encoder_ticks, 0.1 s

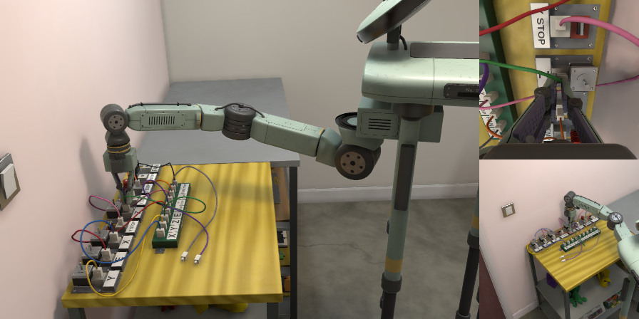R joints 8 101 -87 48 97 -99 -66, 871 191 68, 0 1 -100, 96 29 0, 6. Torso joints 609. Base. Camera 129 1279 754, 30 -86 -42, -95 -31 -5
2141,3201,1054,2597,3151,920,1299,6,609,0,0,2048

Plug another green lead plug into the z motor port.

2138,3187,1049,2595,3143,931,1297,8,609,0,0,2048
